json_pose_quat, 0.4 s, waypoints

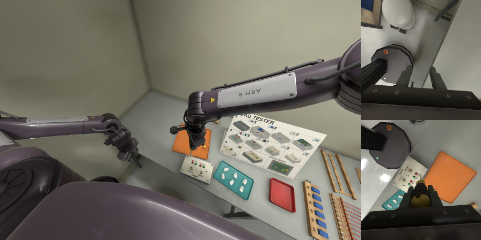R 408 70 236, 0 0 -100, 79 61 0, 33. L 291 368 102, 0 0 -100, 99 12 0, 42. Base. Head 20 50. Camera 127 30 756, 60 22 -77, 34 -94 0
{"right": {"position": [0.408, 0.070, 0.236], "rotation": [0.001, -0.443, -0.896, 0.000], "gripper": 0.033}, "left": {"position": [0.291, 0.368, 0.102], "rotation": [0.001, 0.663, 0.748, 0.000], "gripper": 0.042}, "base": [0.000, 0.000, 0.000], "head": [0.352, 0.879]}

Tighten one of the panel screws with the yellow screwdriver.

{"right": {"position": [0.419, 0.087, 0.234], "rotation": [0.003, -0.223, -0.975, 0.000], "gripper": 0.000}}
